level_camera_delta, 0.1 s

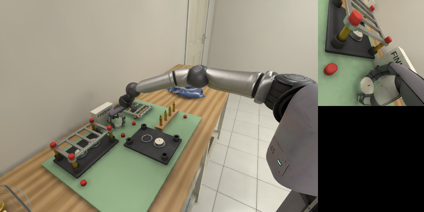R -218 470 611, 0 100 0, -99 0 -13, 33, tips 13 16 104, 20 61 105, 5 60 105, -9 34 54. Base. Camera 497, -1 51 86, 100 2 0

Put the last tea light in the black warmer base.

R500500500500500500485t501508499i500497500m500497499r500500498 B500500500
